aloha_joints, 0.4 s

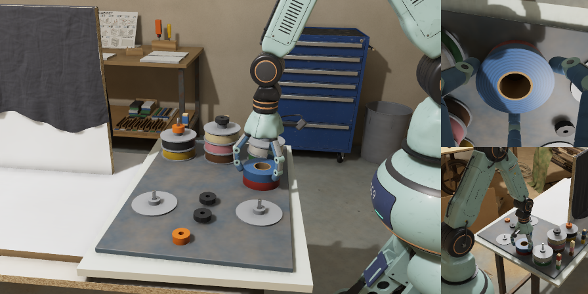R joints 8 25 128 2 21 -74, 364 -52 109, -1 0 -100, 43 90 0, 92, tips 0 -54 146, 48 27 147, -46 26 146. Torso joints 301. Base. Camera 411 840 554, 6 -91 -41, -100 -7 2
[0.135, 0.441, 2.232, 0.030, 0.370, -1.284, 0.65, 0.000, -0.054, 0.146, 0.048, 0.027, 0.147, -0.046, 0.026, 0.146, 0.301, 0.000, 0.000, 0.000]

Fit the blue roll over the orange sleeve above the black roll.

[0.135, 0.431, 2.233, 0.030, 0.378, -1.283, 0.51, 0.000, -0.041, 0.146, 0.028, 0.017, 0.145, -0.027, 0.015, 0.144, 0.301, 0.000, 0.000, 0.000]
